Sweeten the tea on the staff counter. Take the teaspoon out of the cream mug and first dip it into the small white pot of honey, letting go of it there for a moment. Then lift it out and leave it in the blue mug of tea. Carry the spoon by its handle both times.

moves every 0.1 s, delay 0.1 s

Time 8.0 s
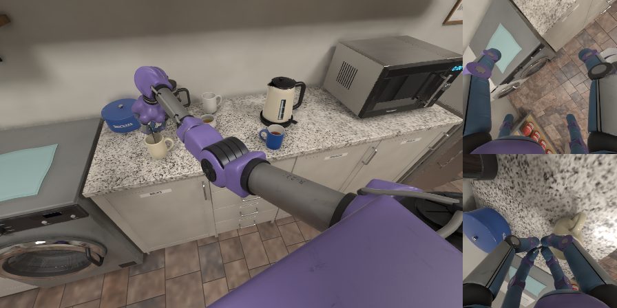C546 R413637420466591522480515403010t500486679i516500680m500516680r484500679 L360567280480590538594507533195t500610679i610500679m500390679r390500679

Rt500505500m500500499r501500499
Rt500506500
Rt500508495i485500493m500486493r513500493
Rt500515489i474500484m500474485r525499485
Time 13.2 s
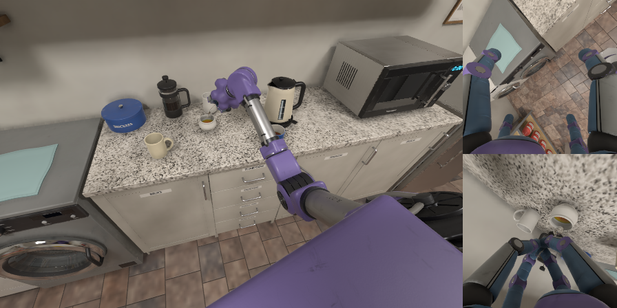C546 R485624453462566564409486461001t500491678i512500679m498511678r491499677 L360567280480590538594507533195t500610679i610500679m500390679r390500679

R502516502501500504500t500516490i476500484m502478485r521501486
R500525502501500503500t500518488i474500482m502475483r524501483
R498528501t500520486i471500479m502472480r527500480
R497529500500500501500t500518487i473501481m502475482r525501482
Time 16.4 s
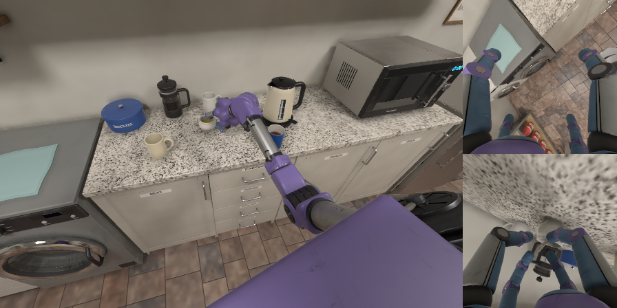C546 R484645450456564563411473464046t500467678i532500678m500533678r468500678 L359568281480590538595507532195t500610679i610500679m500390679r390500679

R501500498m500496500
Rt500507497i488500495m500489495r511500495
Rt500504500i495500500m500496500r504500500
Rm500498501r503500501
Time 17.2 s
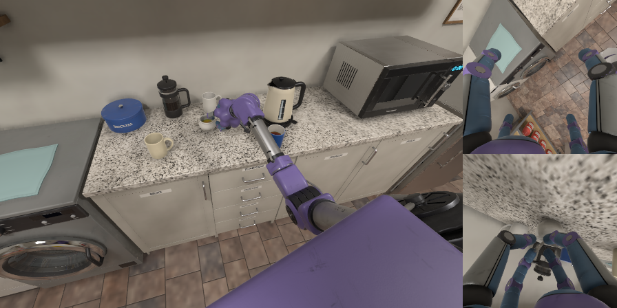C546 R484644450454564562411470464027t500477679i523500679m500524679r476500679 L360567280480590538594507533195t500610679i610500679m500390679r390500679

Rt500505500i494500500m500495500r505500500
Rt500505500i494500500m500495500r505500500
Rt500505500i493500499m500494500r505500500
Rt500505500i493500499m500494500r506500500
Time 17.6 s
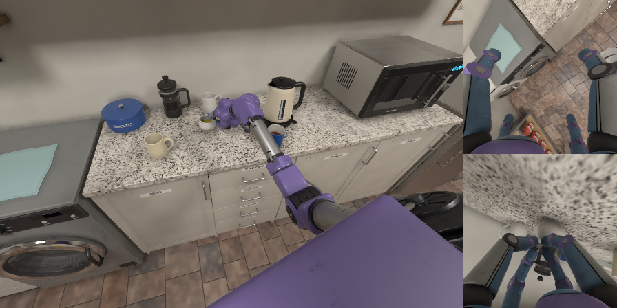C546 R484644450454564562411470464015t500483679i516500680m500518679r482500679 L360567280480590538594507533195t500610679i610500679m500390679r390500679

Rt500505500i494500500m500494500r506500500
Rt500505500i494500500m500494500r506500500
Rt500506499i494500499m500493499r506500499
Rt500505497i493500496m500493496r507500496
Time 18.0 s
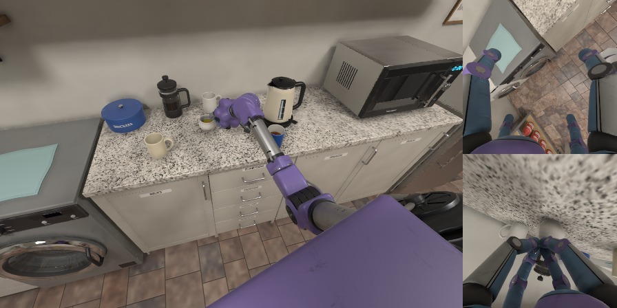C546 R484644450454564562411470464005t500487680i511500681m500512681r488500681 L360567280480590538594507533195t500610679i610500679m500390679r390500679

Rt500513491i481500487m500481487r519500487
Rt500520486i470499478m500470478r529500478
Rt500522485i467499476m500468476r532501477
Ri468499476
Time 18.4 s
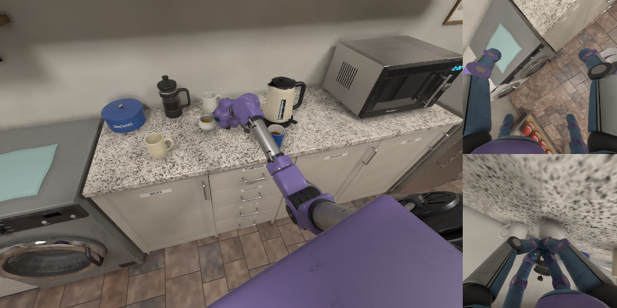C546 R484644450454564562411470464001t500489678i509501679m500510679r490499678 L360567280480590538594507533195t500610679i610500679m500390679r390500679

Rr530501478
Ri469499477
hold
R500499500
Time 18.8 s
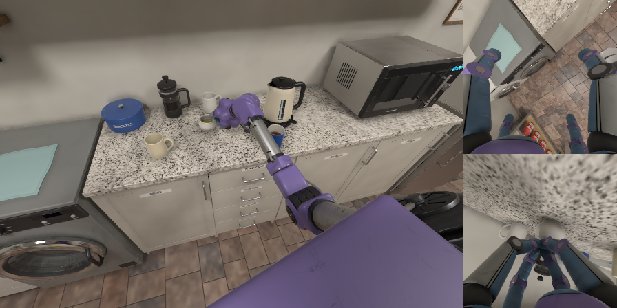C546 R484644450454564562411470464001t500489678i509501679m500510679r490499678 L360567280480590538594507533195t500610679i610500679m500390679r390500679

R501493497
R501486493
R502479491
R502474490
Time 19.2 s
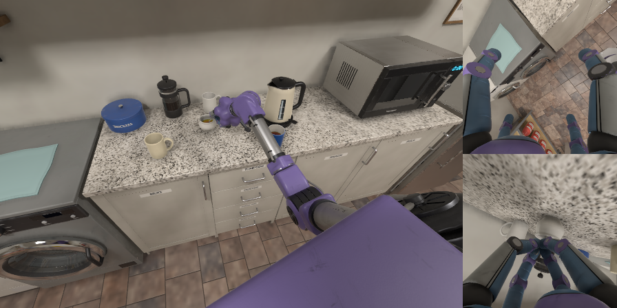C546 R485641447455564562411470465001t500489678i509501679m500510679r490500678 L359568280480590538595507532195t500610679i610500679m500390679r390500679

R502468491500500500500
R501466492
R501471494
R500480496
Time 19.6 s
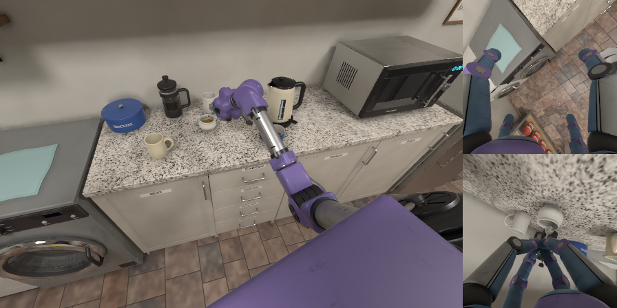C546 R485627444454563562411471465001t500489678i509501679m500510679r490500678 L360567280480590538594507533195t500610679i610500679m500390679r390500679

R500489499
hold
R500500500
hold
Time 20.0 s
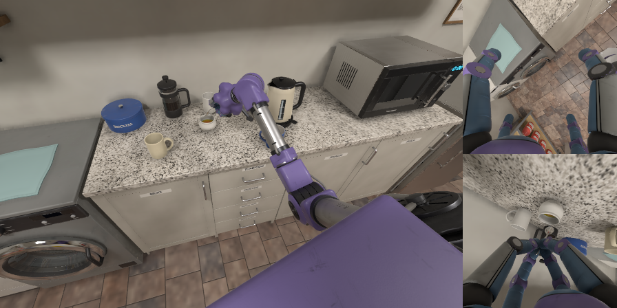C546 R485623443454564562411471464001t500489678i509501679m500510679r490500678 L360567280480590538594507533195t500610679i610500679m500390679r390500679

R501500499
R509498496500502499500t500522485i470498478m499470478
R518496492499505498500
R530494486498509497500
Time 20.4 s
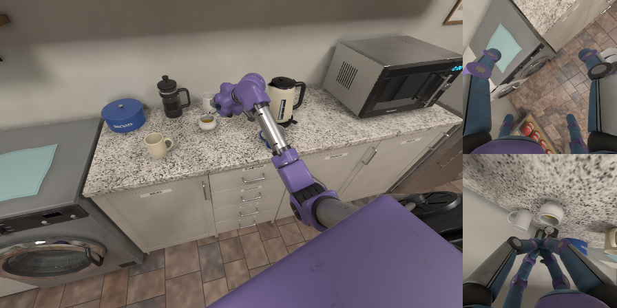C546 R488623442456564563410471466001t500489678i509501679m500510679r490500678 L360567280480590538594507533195t500610679i610500679m500390679r390500679

R540493483497512496500
R545492480496513496500
R547491480496513495500
R548491480495514495500
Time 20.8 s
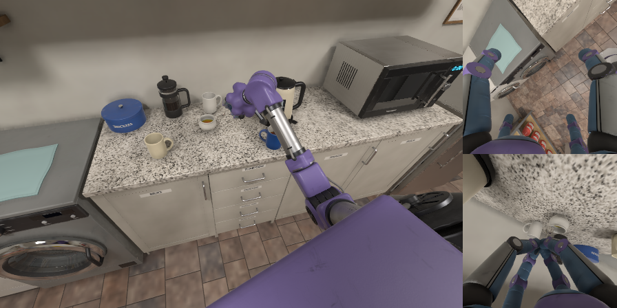C546 R505620434471569567404475484001t500489678i509501679m500510679r490500678 L359568281480590538595507532195t500610679i610500679m500390679r390500679

R548491480495514495500
R548492480495514495500
R548491480496514495500
R549491480496514495500
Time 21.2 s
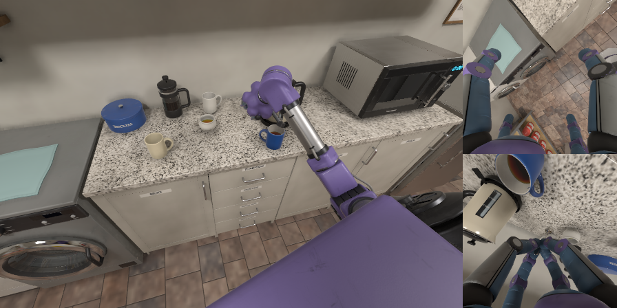C546 R528616425491574567402482507001t500489678i509501679m500510679r490500678 L360567280480590538594507533195t500610679i610500679m500390679r390500679

R549491480495514494500
R547492481495513495500t500523484i470498479r530502479
R543492482495512495500
R535494486496510496500
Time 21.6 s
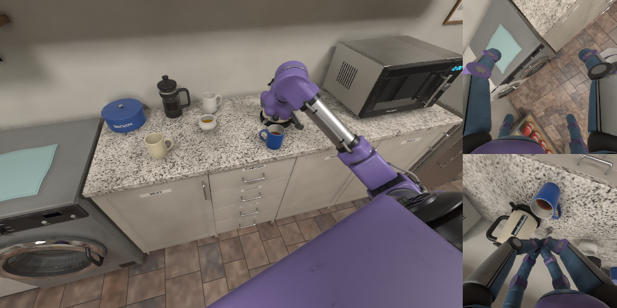C546 R546613418506577563403489524001t500490678i509501679m500510679r490500678 L360567280480590538594507533195t500610679i610500679m500390679r390500679

R524496491497507498500
R513498495498504499500
hold
hold
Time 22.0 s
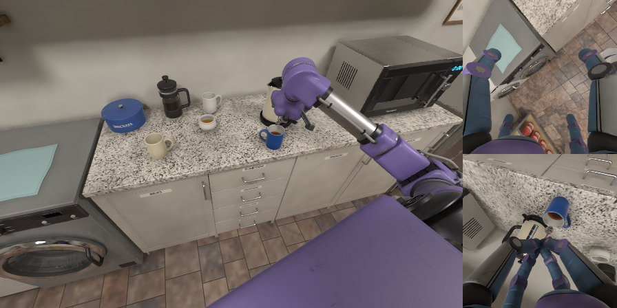C546 R555612413515579560406492533001t500490678i509501679m500510679r490500678 L359567281480590538595507532195t500610679i610500679m500390679r390500679

hold
hold
hold
R500509501
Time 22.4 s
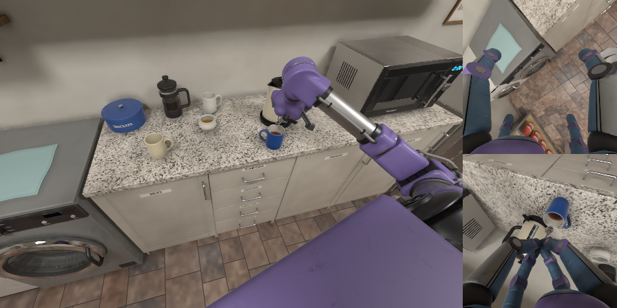C546 R555612413515579560406493533001t500490678i509501679m500510679r490500678 L359568280480590538595507532195t500610679i610500679m500390679r390500679

R500520502
R500528502
R499531502
R499533502i471497480
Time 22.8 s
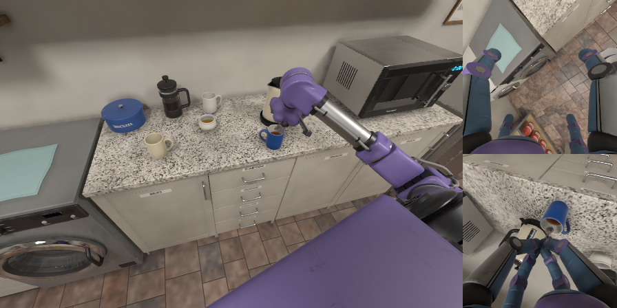C546 R555620415514579560406493532001t500490678i509501679m500510679r490500678 L360567280480590538594507533195t500610679i610500679m500390679r390500679

R499534502
R499530502t500524483
R499525502
R500519502500500499500
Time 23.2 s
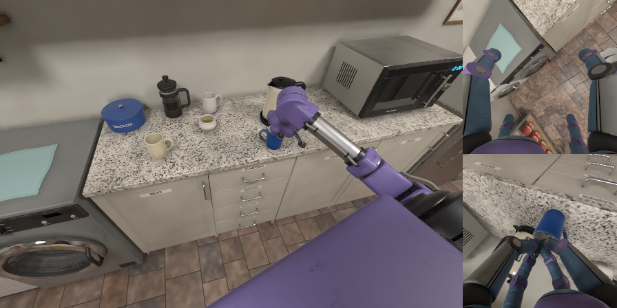C546 R555635415515579559406493534001t500490678i509501679m500510679r490500678 L359568280480590538595507532195t500610679i610500679m500390679r390500679

R500514501
R500508501500500500500
hold
hold
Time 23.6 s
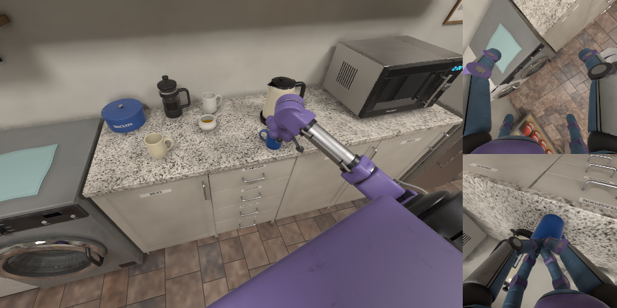C546 R555638417515579559406493532001t500490678i509501679m500510679r490500678 L360567280480590538594507533195t500610679i610500679m500390679r390500679

hold
Rt500519488i478498486m499477485r523502485
Rt500506497i492499496m500492496r508501496
Rt500499500i501500500m500501500r499500500
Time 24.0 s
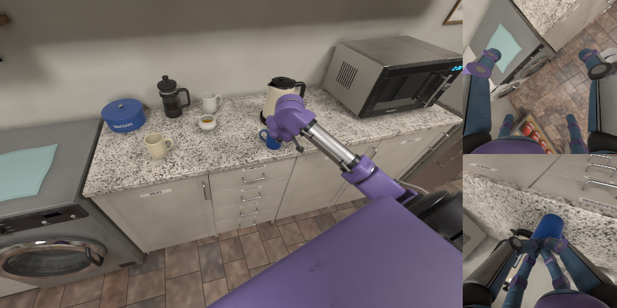C546 R555638417515579560406493532001t500489678i509501679m500511679r490500679 L360567280480590538594507533195t500610679i610500679m500390679r390500679

Rt500497500i503500500m500503500r497500500
Rt500496499i505500499m500504499r496500499
Rt500486500i522500502m500518500r482500500
Rt500482500i527499499m500521499r478500499
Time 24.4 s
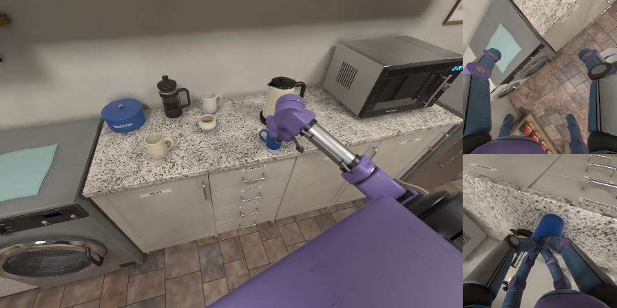C546 R555638417515579560406493532010t500485678i512501678m500515679r486500678 L360567280480590538594507533195t500610679i610500679m500390679r390500679

Ri528499499m500516500r484500500
R500501500t500493500i523499500m500507500
Ri503500502
R500499499i495500502
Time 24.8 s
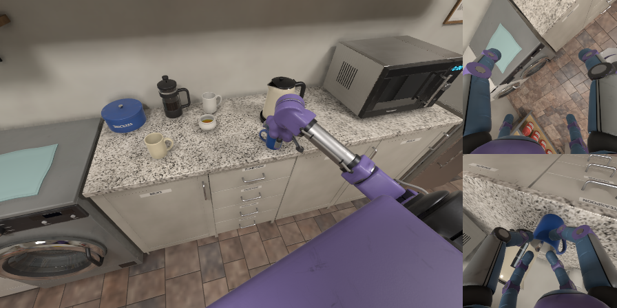C546 R555639415515579559406493533045t500468679i540500677m500533679r467500678 L359568280480590538595507532195t500610679i610500679m500390679r390500679

R500493496i493500501
R500486492i495500500
R500480488
R500477486t500493500i506500500m500507500r493500500
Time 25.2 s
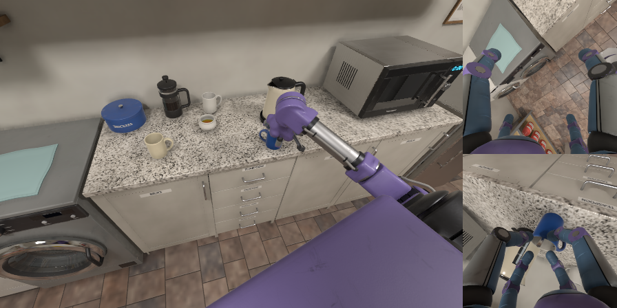C546 R554633414515579560406493532045t500468679i533500679m500533679r467500678 L360567280480590538594507533195t500610679i610500679m500390679r390500679

R499474486t500483500i516500500m500517500r483500500
R499471487t500484500
R498465487
R497459486i504500500
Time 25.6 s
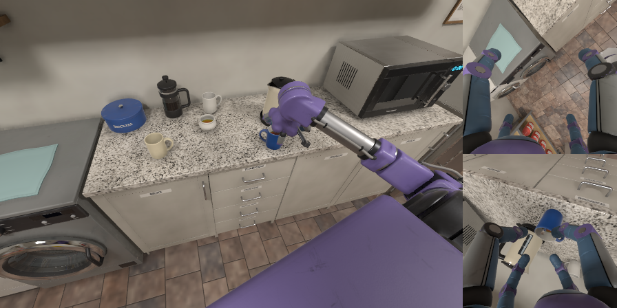C546 R554623409515579560406493532076t500452679i547500679m500547679r452500678 L360567280480590538594507533195t500610679i610500679m500390679r390500679

R496456485
R497459486
R498467490
R499476493
